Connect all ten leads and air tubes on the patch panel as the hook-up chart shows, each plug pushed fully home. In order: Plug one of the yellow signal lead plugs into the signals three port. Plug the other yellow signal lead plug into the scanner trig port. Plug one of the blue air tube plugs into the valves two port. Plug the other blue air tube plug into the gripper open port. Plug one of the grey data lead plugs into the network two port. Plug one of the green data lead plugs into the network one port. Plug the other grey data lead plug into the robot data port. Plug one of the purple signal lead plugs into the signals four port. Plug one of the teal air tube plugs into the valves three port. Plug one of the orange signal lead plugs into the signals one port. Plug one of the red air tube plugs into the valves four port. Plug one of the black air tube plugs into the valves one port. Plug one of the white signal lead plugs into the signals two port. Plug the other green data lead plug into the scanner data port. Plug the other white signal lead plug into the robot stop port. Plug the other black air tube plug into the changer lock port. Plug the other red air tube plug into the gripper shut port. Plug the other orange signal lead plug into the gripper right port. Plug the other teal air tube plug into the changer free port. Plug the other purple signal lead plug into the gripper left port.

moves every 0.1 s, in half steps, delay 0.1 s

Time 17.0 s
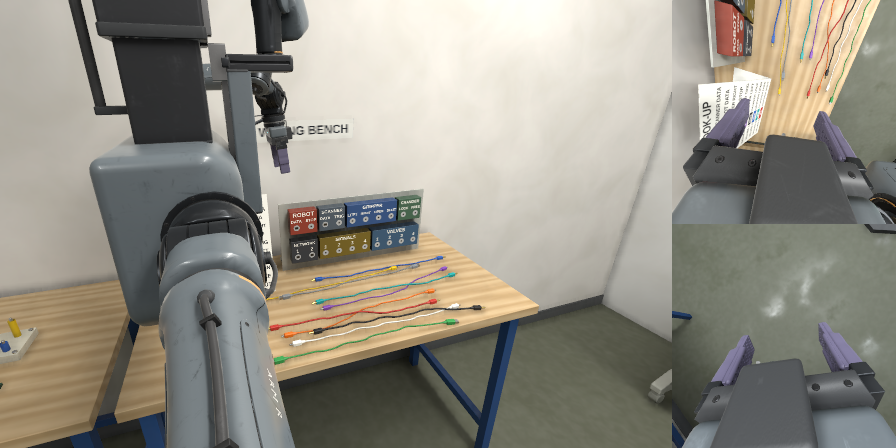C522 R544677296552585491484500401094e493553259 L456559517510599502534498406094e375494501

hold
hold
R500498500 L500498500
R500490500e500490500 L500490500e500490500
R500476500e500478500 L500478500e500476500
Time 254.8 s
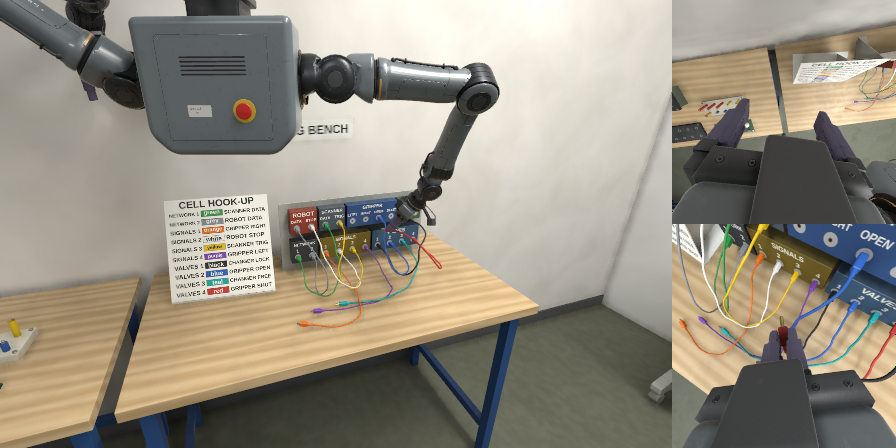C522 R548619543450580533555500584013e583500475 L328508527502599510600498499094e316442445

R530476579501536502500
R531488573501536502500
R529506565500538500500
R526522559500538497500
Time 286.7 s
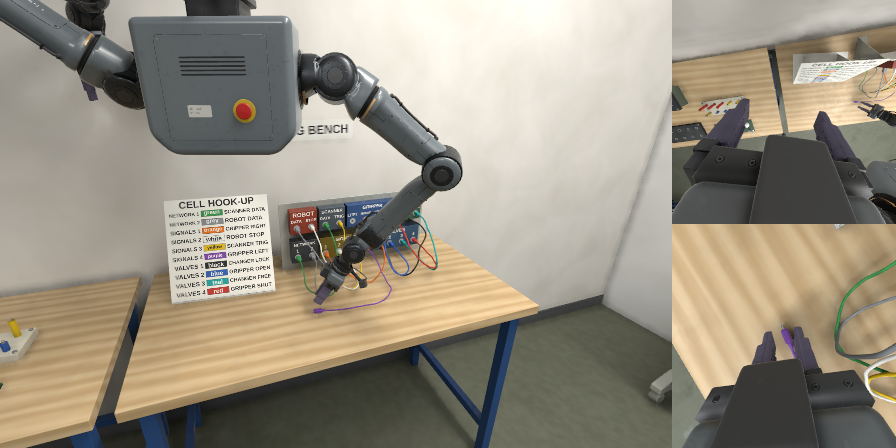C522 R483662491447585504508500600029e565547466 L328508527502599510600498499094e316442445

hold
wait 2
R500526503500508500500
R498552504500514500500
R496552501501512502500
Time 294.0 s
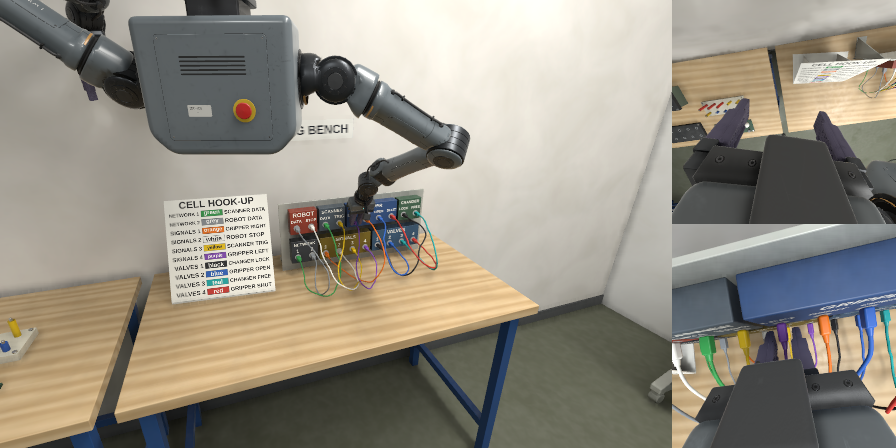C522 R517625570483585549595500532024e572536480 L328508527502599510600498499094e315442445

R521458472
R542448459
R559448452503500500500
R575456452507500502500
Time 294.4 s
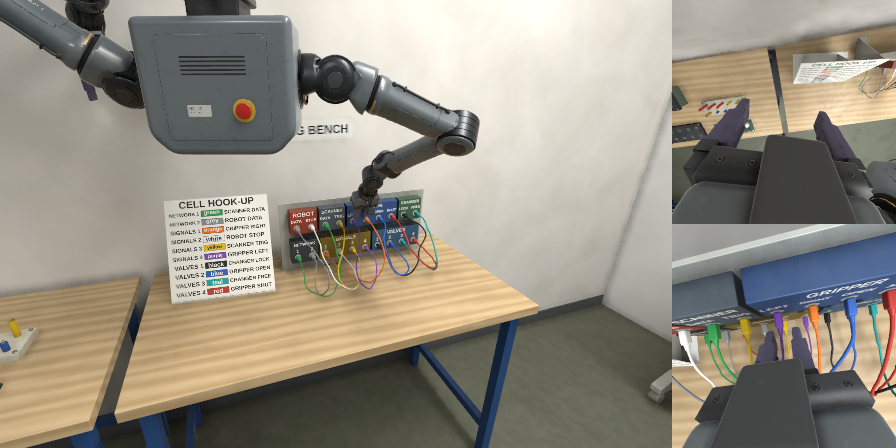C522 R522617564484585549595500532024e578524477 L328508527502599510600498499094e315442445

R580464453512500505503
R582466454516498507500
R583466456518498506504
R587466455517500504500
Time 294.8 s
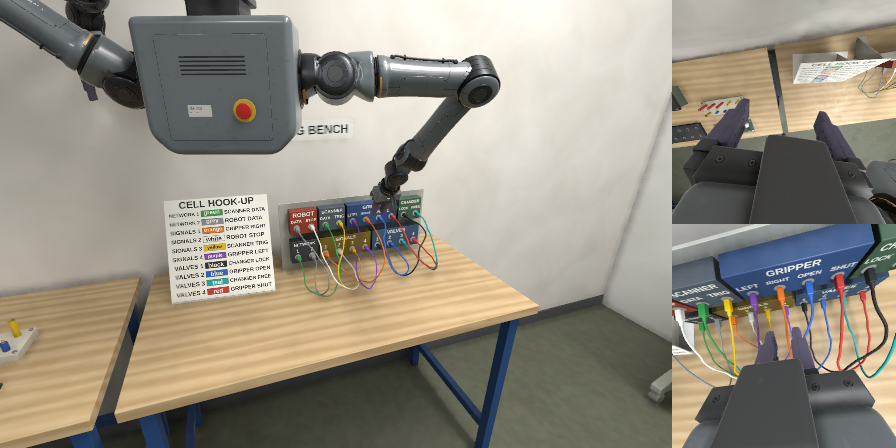C522 R539608554481581556595501532024e583493477 L329508527502599510600498499094e315442445

R587468455511500504500
R586472456507500502500
R575476462
R560486472
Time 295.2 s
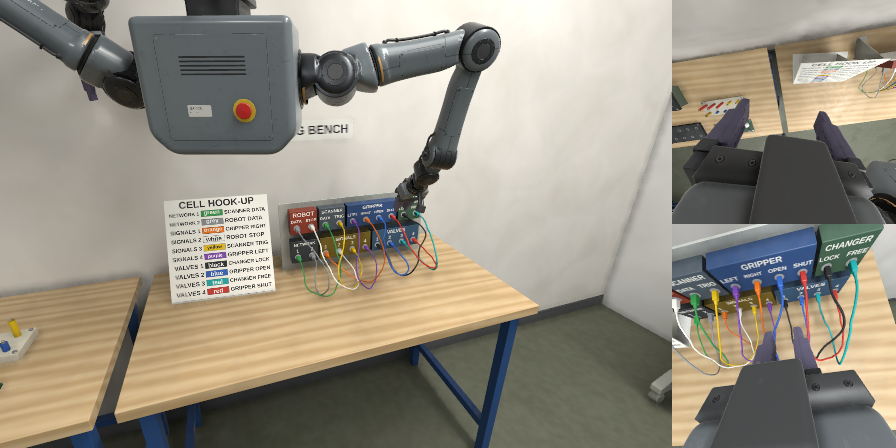C522 R558600544478575563595500532028e581476481 L328508527502599510600498499094e315442445

R538494486
R516498494
hold
hold
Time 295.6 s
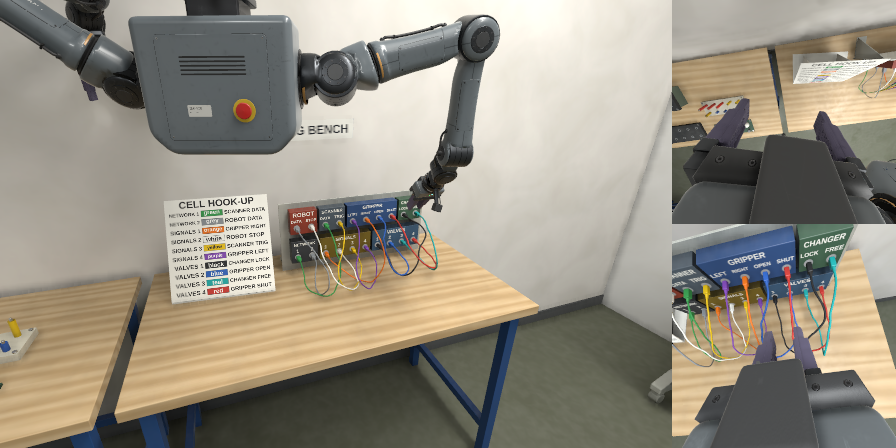C522 R567598540478575563595500532028e580472481 L328508527502599510600498499094e315442445

hold
hold
hold
hold
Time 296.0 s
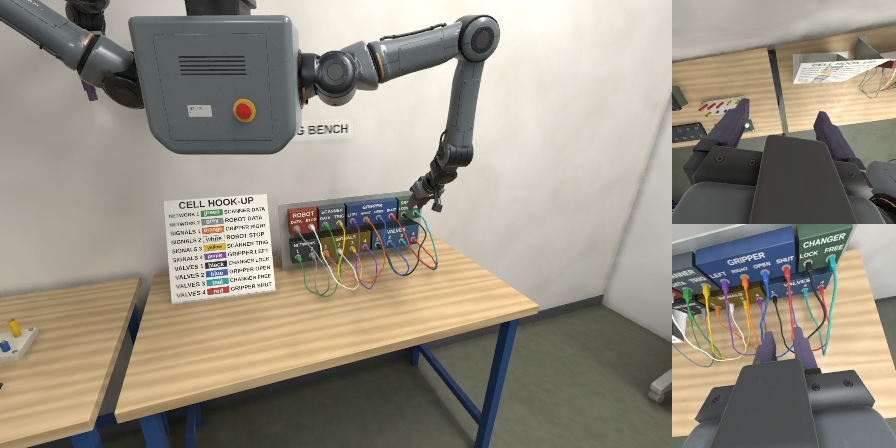C522 R567598540479575563595500532028e580473481 L328508527502599510600498499094e315442445

hold
hold
hold
hold
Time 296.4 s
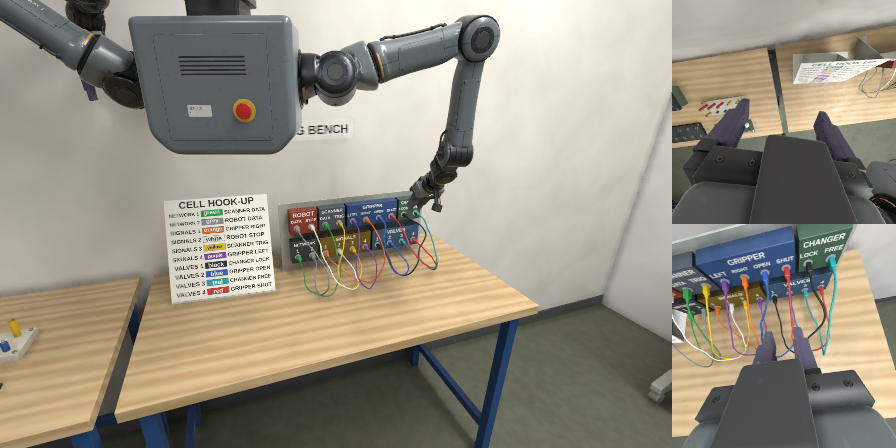C522 R567598540479575563595500532028e580473481 L328508527502599510600498499094e315442445

done
